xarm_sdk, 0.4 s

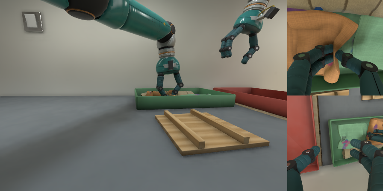R 628 -337 178, -2 27 -96, -10 96 27, 59, tips 0 -39 146, 12 38 147, -12 38 147. L 639 -106 30, 1 -13 -99, 10 -99 13, 0, tips 0 8 143, 12 -9 145, -12 -9 145. Base. Head 0 10. Camera 180 0 113, 98 0 -18, 0 -100 0
right.set_servo_cartesian([627.6, -336.6, 178.1, 164.4, 0.6, -174.2])
right.set_gripper_position(400)
right.move_thumb(0.0, -38.9, 145.6)
right.move_index(11.5, 37.6, 146.8)
right.move_middle(-11.5, 37.6, 146.7)
left.set_servo_cartesian([639.4, -106.4, 29.5, 172.5, 0.1, 5.6])
left.set_gripper_position(0)
left.move_thumb(0.0, 8.2, 142.6)
left.move_index(11.5, -8.5, 144.8)
left.move_middle(-11.5, -8.6, 145.0)
base.move(0.0, 0.0, 0.0)
head.move(-0.1, 10.1)

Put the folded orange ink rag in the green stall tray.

right.set_gripper_position(404)
right.move_thumb(0.0, -39.2, 145.6)
right.move_index(11.5, 37.9, 146.8)
right.move_middle(-11.5, 38.0, 146.8)
left.set_servo_cartesian([639.4, -111.7, 32.0, 171.3, 0.3, 5.6])
left.set_gripper_position(236)
left.move_thumb(0.0, 28.7, 145.6)
left.move_index(11.5, -26.9, 146.5)
left.move_middle(-11.5, -26.9, 146.8)
base.move(0.0, -0.1, 0.0)
head.move(0.0, 10.1)
